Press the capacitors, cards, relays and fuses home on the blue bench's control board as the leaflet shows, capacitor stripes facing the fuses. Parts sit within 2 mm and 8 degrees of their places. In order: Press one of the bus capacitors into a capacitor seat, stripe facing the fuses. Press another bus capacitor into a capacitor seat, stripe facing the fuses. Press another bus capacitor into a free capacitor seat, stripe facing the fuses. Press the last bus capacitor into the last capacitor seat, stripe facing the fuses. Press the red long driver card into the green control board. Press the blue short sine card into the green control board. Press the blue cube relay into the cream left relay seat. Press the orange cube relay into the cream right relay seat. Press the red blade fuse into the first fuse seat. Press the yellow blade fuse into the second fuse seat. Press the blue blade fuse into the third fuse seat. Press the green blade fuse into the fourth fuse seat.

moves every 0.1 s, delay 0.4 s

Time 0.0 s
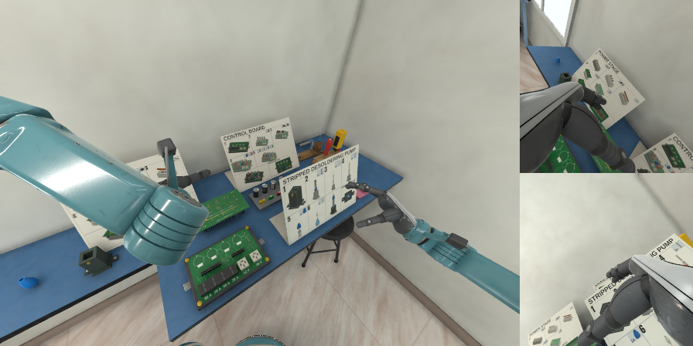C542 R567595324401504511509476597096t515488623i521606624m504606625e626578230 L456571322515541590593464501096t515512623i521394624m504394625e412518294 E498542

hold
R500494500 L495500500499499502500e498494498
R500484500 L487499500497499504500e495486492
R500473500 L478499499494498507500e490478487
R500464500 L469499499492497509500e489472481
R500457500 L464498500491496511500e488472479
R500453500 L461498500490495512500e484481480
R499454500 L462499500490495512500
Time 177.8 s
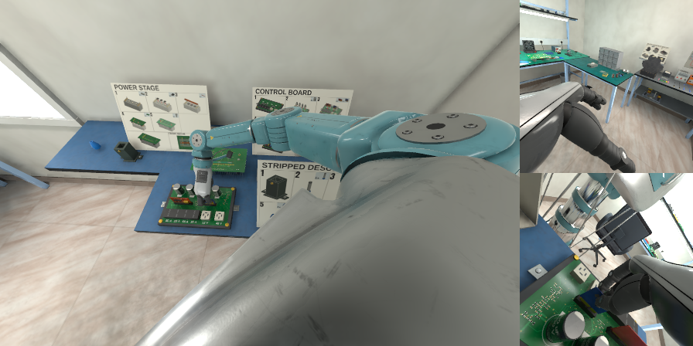C556 R451648319486598490497489401000t515542624i523552625m504553625e517575333 L380566250440564547562500579096t515512623i521394624m504394625e390499201 E456556

hold
R501509501t504528486i503482492m502490496
R501510501t505531484i502480490m502489495
R501511501
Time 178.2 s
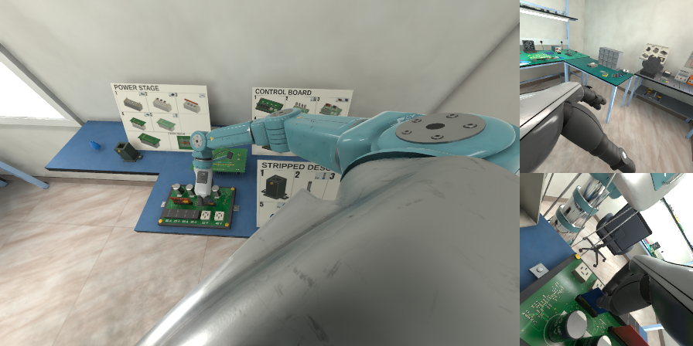C556 R451649319486598490497489401000t514542624i517553624m503553625e516575333 L380565250440564548562500579096t515512623i521394624m504394625e390499201 E456556

Rt505532483
Ri498481490m500489495
hold
R501509502
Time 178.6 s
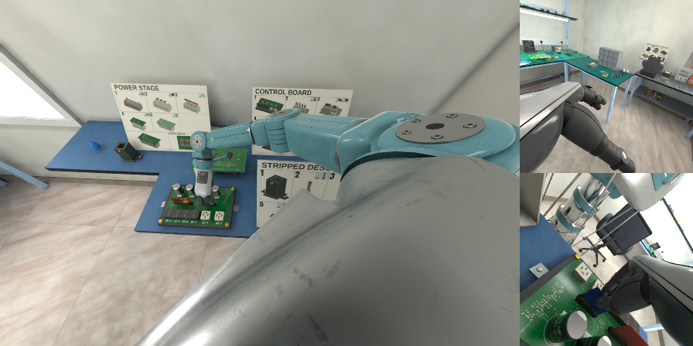C556 R451649319485598489497489401000t515542624i519553625m504553625e516575333 L380565250440564548562500579096t515512623i521394624m504394625e390499201 E456556

R501506502
R501502501
R501500501
R500499501
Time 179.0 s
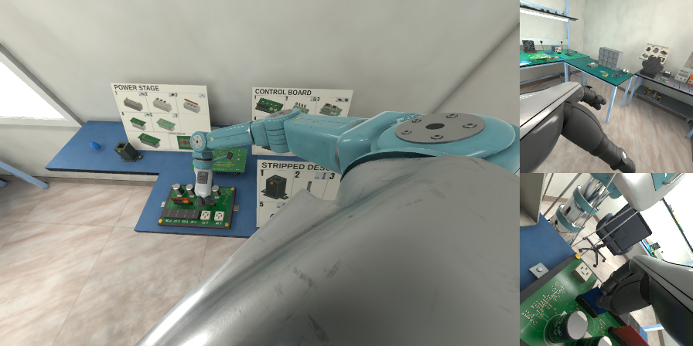C556 R451649319485598489497489401000t515542624i521552625m503553624e516576332 L380565250440564548562500579096t515512623i521394624m504394625e390499201 E456556

R500499501
hold
hold
Rt502517493i499490495m501494497
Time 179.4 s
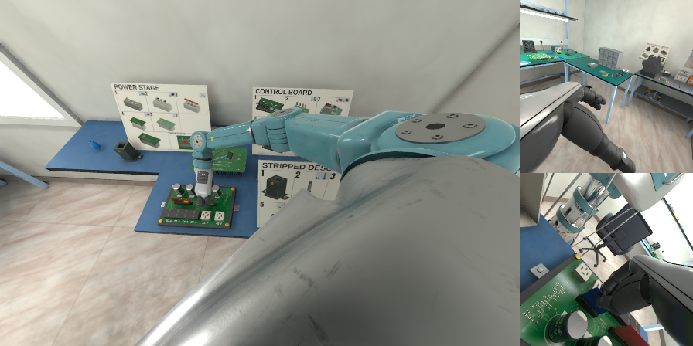C556 R451649319486599490497489401000t514542624i521553625m503553625e517575332 L380565250440564547562500579096t515512623i521394624m504394625e390499201 E456556

Rt500501500i500499500m500499500
Rt500499500i500501500m500501500
Rt500499500i500501500m500502500
Rt500499499i500502499m500502499
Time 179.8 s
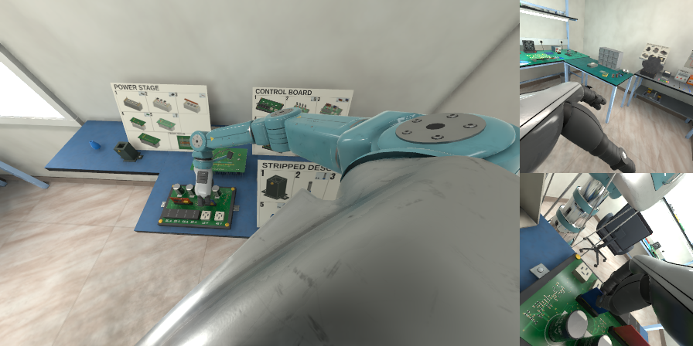C556 R451649319486599490497489401000t514542624i521553625m503553625e517575332 L380565250440564547562500579096t515512623i521394624m504394625e390499201 E456556

Rt500498500i500502500m500503500
R500500500499500500500t500490499i500509500m500508500
Rt501485500i501514501m500513501
Rt501484500i501516500m501515500
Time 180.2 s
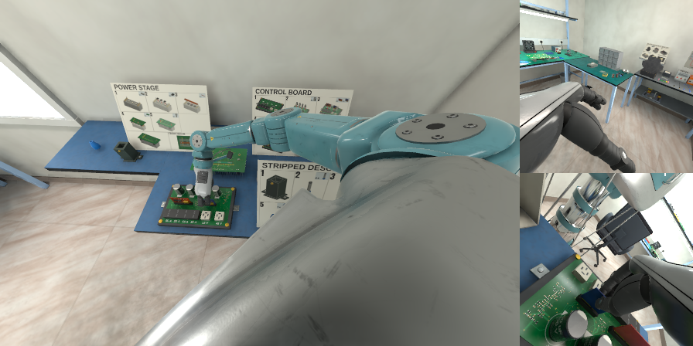C556 R451649319486599490497490401000t514540625i520555625m503555625e517575333 L380565250440564547562500579096t515512623i521394624m504394625e390499201 E456556

Ri500510500m501510500
hold
Ri500501500
hold
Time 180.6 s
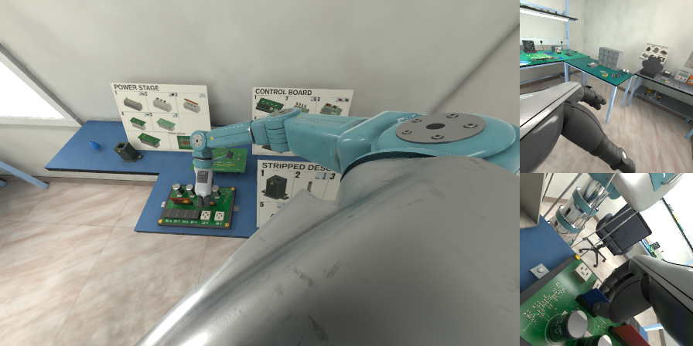C556 R451649319486598489497489401022t515529624i521566625m503565625e517575332 L380565250440564547562500579096t515512623i521394624m504394625e390499201 E456556

hold
R500494500
R500484500
R505477504
R514476511
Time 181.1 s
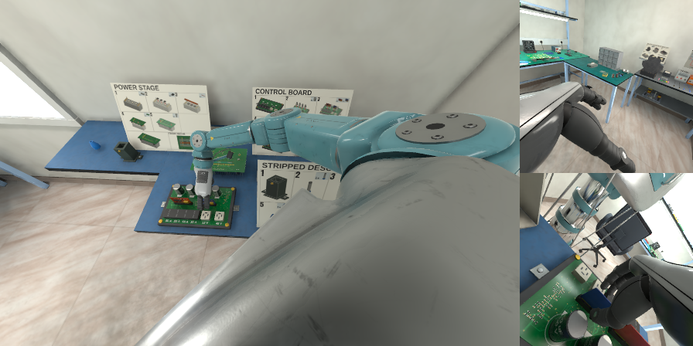C556 R451649319486598489497489401037t515521624i521573625m504573625e516575332 L380565250440564547562500579096t515512623i521394624m504394625e390499201 E456556

R524478519
R534483527
R541489530
R544493530499500500500
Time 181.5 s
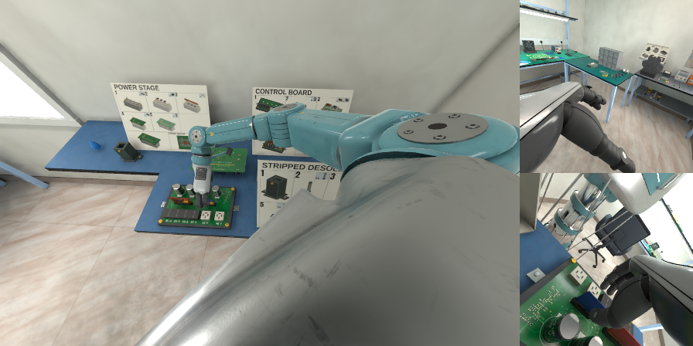C556 R452643320486599490497489401037t515521624i521573625m504573625e519573335 L380566250440564547562500579096t515512623i521394624m504394625e390499201 E456556

R545495528
R546497526
R548499523500500499500
R549501520
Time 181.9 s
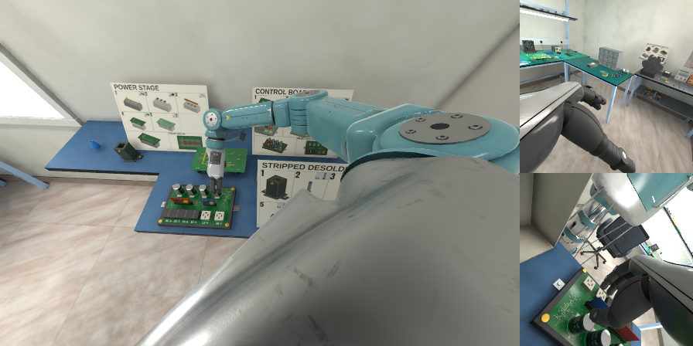C556 R466636330486598490497489401037t515521624i521573625m504573625e533568341 L380566250440564548562500579096t515512623i521394624m504394625e390499201 E456556

R550502517501500499500
R551504515501500498500e532488498
R551505512501500498500
R551507510501500498500
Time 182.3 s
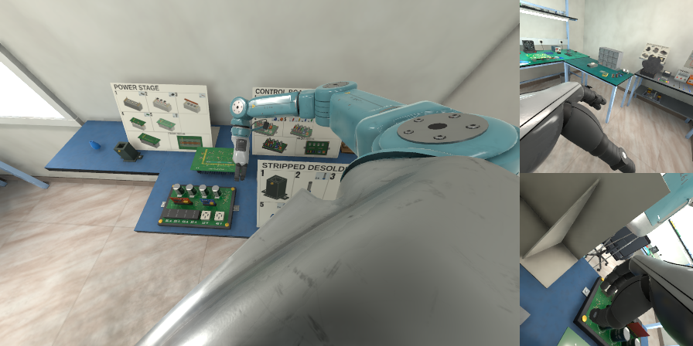C556 R486634341486598489496489401037t515521624i521573625m504573625e548564343 L380566250440564548562500579096t515512623i521394624m504394625e390499201 E456556

R552508508501500498500
R552508507501500497500
R552508506502500497500
R552509505502500497500
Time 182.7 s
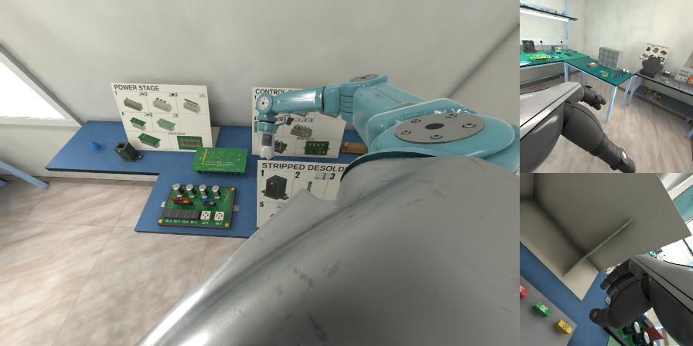C556 R508636348488599491496490401037t515521624i521573625m504573625e563560342 L380566250440564548562500579096t515512623i521394624m504394625e390499201 E456556

R552510504502500497500
R552510503502500497500
R552510501502500497500
R552511499503500497500
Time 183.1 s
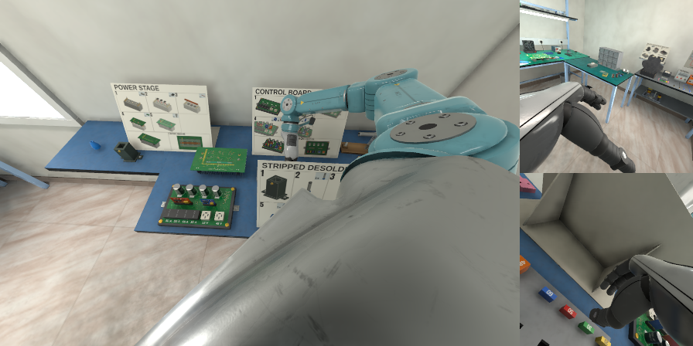C556 R530639351491599493495492400037t515521624i521573625m504573625e575556339 L380566250440564547562500579096t515512623i521394624m504394625e390499201 E456556

R550511498503500497500
R546511498502500497500
R538511497502500497500
R529512497502500498500
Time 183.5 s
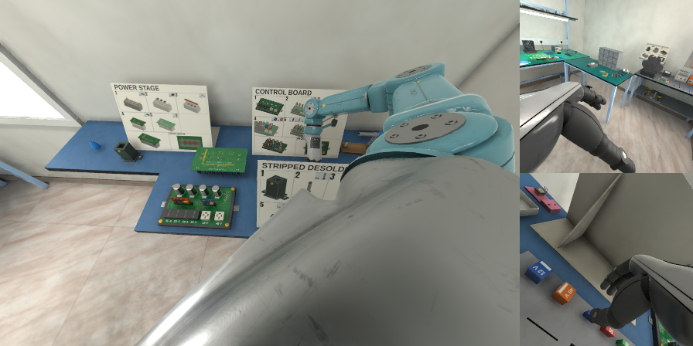C556 R553643352495600495495495400037t515521624i521573625m504573625e584552335 L380566250440564548562500579096t515512623i521394624m504394625e390499201 E456556

R517509498501500498500
R507504500501500499500
hold
hold
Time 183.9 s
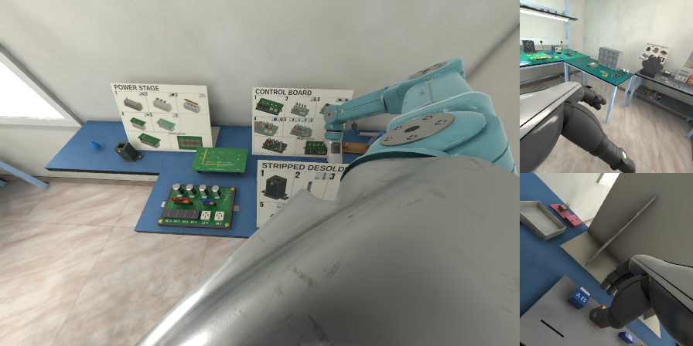C556 R573648351499600499495499400037t515521624i521573625m504573625e589550332 L380566250440564547562500579096t515512623i521394624m504394625e390499201 E456556

hold
R499506500
R498512500
R499514500
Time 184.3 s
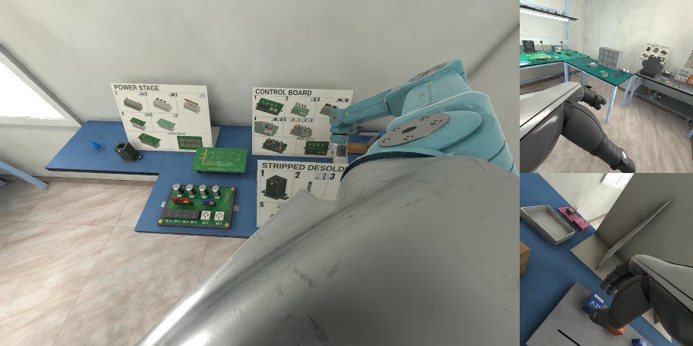C556 R578651351500600500495500400037t515521624i521573625m504573625e589550332 L380566250440564547562500579096t515512623i521394624m504394625e390499201 E456556

R500512500
R500507500
hold
hold
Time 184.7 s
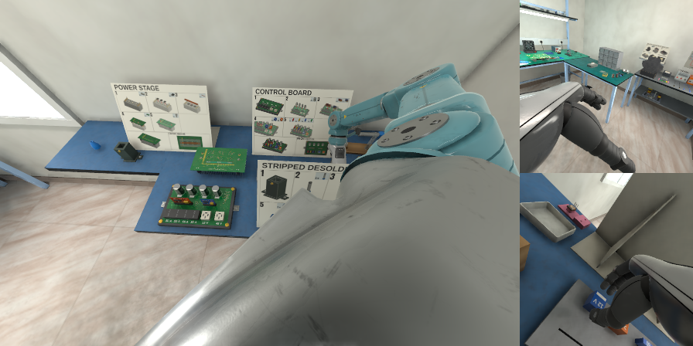C556 R577654351500600500495500400037t515521624i521573625m504573625e588552332 L380566250440564547562500579096t515512623i521394624m504394625e390499201 E456556

Rt500503500i500498500m500497500
Rt500505500i500496500m500495500
hold
Rt500504500i500496500m500495500
Rt500504500i500496500m500495500
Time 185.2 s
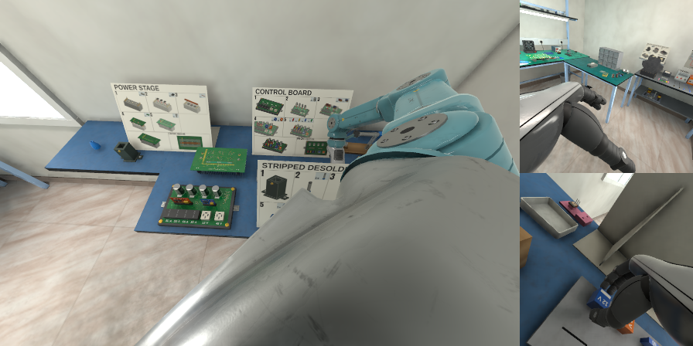C556 R577657351500600500495500400037t515521624i521573625m504573625e586555333 L380566250440564547562500579096t515512623i521394624m504394625e390499201 E456556

Ri500496500
Rt500505499m500498499
R500501500t502519494i499489497m501494497
R500500500t503531488i499482493m501490495
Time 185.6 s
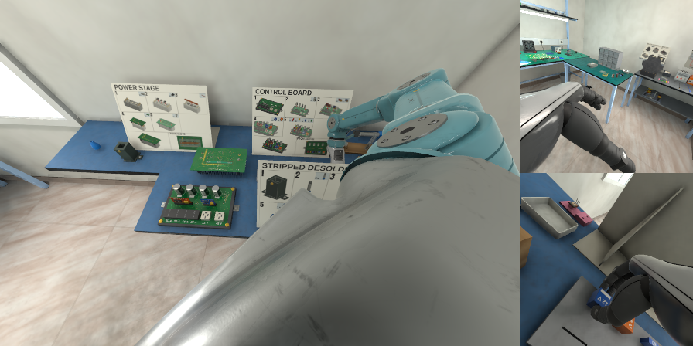C556 R577656351500600500495500400027t515526624i521568625m504567625e586555333 L380566250440564547562500579096t515512623i521394624m504394625e390499201 E456556

R500496500t503529489m500490496
R500491500t502527490i500483494m500490496
R500486500t502526491m500490497
R500482500t502525491i500484495
R500482500t502523492i499486495m500491497
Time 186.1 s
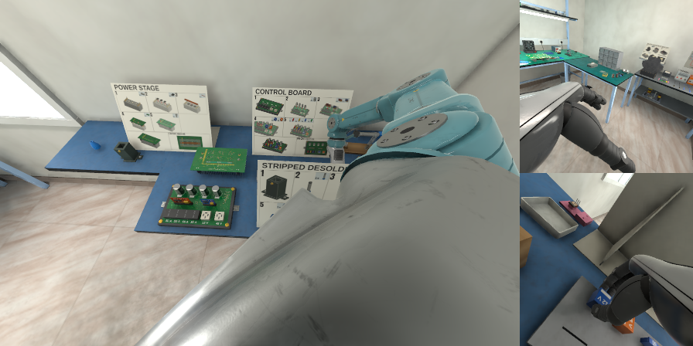C556 R577657351500600500495500400022t516528624i521566625m504565625e586555333 L380566250440564547562500579096t515512623i521394624m504394625e390499201 E456556

R500484500t501521493i499487496m500492497
R500490500t501519495i499489497
Rt501517495m501493498
Rt501516495i499490497
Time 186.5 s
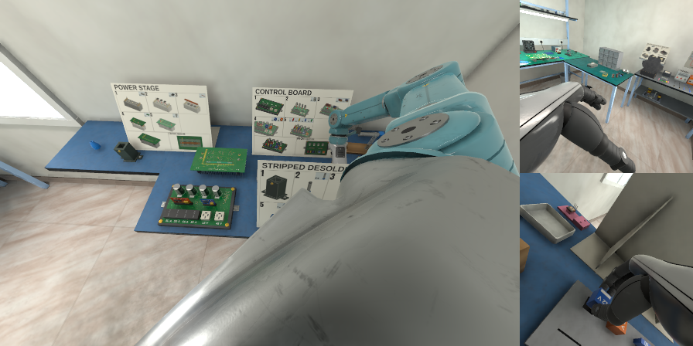C556 R577651351500600500495500400022t516528624i522565625m504565625e589551332 L380566250440564547562500579096t515512623i521394624m504394625e390499201 E456556

Rm501494498
Rt501515496i500491498
Rt501516495i500490497
Rt501518495i500489497m500493497
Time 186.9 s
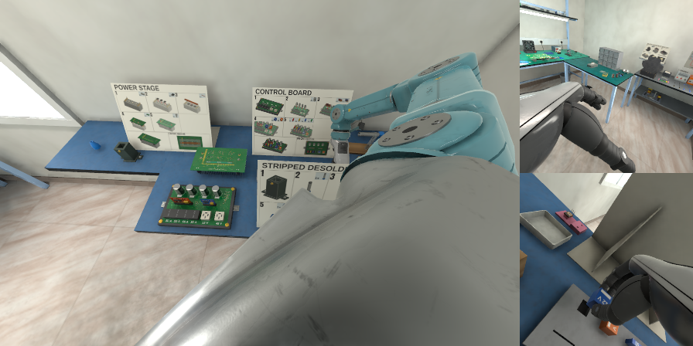C556 R577646351500600500495500400023t515528624i521566625m504565625e591547331 L380566250440564547562500579096t515512623i521394624m504394625e390499201 E456556

hold
hold
R492494501498500502500
R482489503496500505500
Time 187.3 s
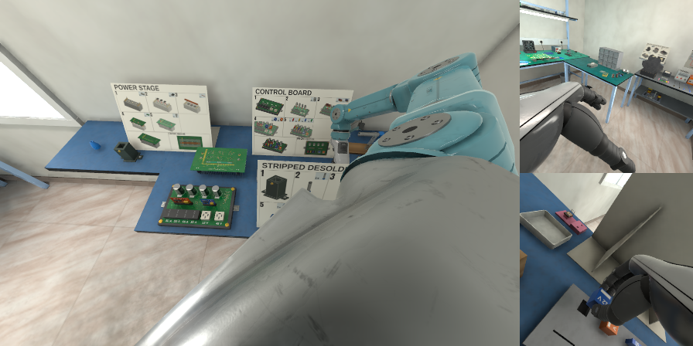C556 R577647351500600500495500400023t516528624i521566625m505566626e591547331 L380566250440564547562500579096t515512623i521394624m504394625e390499201 E456556

R468490506493500508500
R456495508491500511500
R448498506491500511500
R446498502492500510500
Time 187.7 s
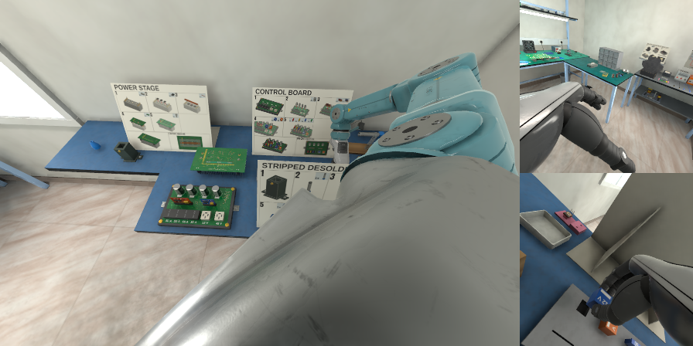C556 R576646351499600499495499400023t516528624i521566625m504565625e591547331 L380566250440564547562500579096t515512623i521394624m504394625e390499201 E456556

R446497498493499508500e476513509
R446496495494499506500e476510509
R446495492496500505500
R447494489496500504500
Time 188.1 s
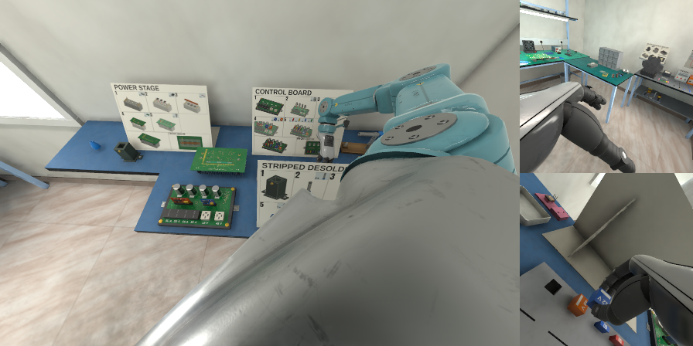C556 R558643353485598488496487401023t516528624i521566625m504565625e584554335 L380566250440564547562500579096t515512623i521394624m504394625e390499201 E456556

R447493487497500502500
R447493485498500501500
R448493483498499501500
R448493482
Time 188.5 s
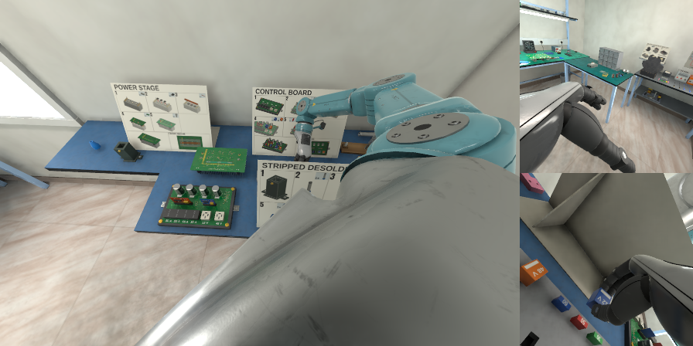C556 R534641351476595479498478402023t516528624i521566625m504565625e574559339 L380566250440564547562500579096t515512623i521394624m504394625e390499201 E456556

R448493481499500499500
R448493481500500498500
R449494479
R449495477501500498500
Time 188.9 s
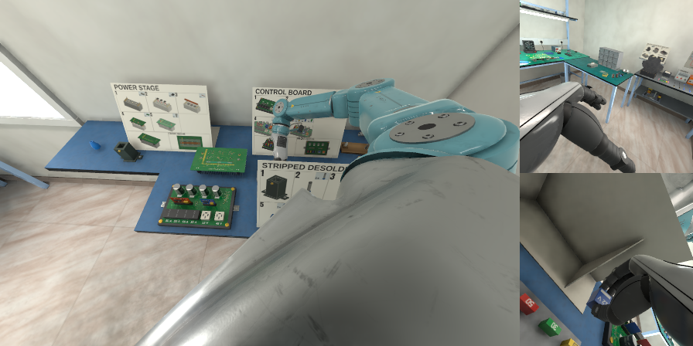C556 R511638345474593475500474403023t516528624i521566625m504565625e565562341 L380566250440564547562500579096t515512623i521394624m504394625e390499201 E456556

R450496475502499497500
R450497474504499496500e461501500
R452500471506500495500e460499498
R454503468507500494500
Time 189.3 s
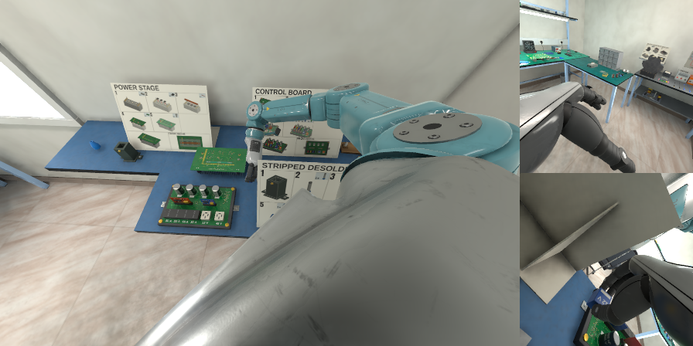C556 R489635336476594475500474404023t516528624i521566625m504565625e552566342 L380566250440564547562500579096t515512623i521394624m504394625e390499201 E456556

R458507465510500492500
R462511463512500491500
R470513467511500492500
R480515474509499493500
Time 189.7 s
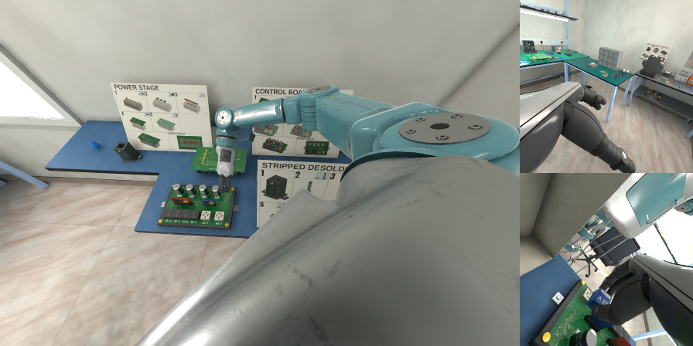C556 R468634325483596480499479402023t516528624i521566625m504565625e535567342 L380566250440564547562500579096t515512623i521394624m504394625e390499201 E456556

R490519486506500496500
R497520496
R501514500
hold
